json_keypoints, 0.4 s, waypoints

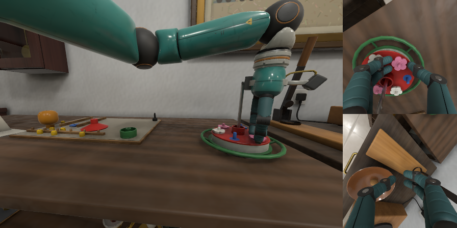R 694 -243 160, 25 31 -92, 37 85 39, 15, tips 0 -17 145, 12 16 147, -12 16 147. L 506 6 53, 0 3 -100, -100 6 1, 32, tips 0 25 146, 12 -24 147, -12 -24 147. Base. Head 31 10. Camera 172 48 145, 84 51 -17, 52 -85 0
{"right": {"points": [663.5, -280.1, 269.5, 687.4, -258.1, 152.7, 700.4, -228.1, 166.4], "thumb": [0.0, -16.9, 145.5], "index": [11.5, 15.6, 147.1], "middle": [-11.5, 15.7, 146.9]}, "left": {"points": [506.4, 3.1, 172.6, 479.7, 7.6, 52.8, 532.0, 4.7, 52.5], "thumb": [0.0, 25.3, 145.7], "index": [11.5, -24.2, 146.9], "middle": [-11.5, -24.2, 146.8]}, "base": [0.0, 0.0, 0.000], "head": [0.546, 0.172]}

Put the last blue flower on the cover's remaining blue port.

{"right": {"points": [663.4, -280.2, 269.6, 687.4, -258.1, 152.8, 700.3, -228.2, 166.4], "thumb": [0.0, -16.7, 145.5], "index": [11.5, 15.7, 147.1], "middle": [-11.5, 15.8, 146.9]}, "left": {"points": [472.7, 4.3, 208.6, 444.9, 3.1, 88.8, 498.6, 10.9, 88.5], "thumb": [0.0, 26.5, 145.5], "index": [11.5, -24.3, 146.8], "middle": [-11.5, -24.7, 146.8]}, "base": [0.2, 0.0, 0.000], "head": [0.544, 0.172]}
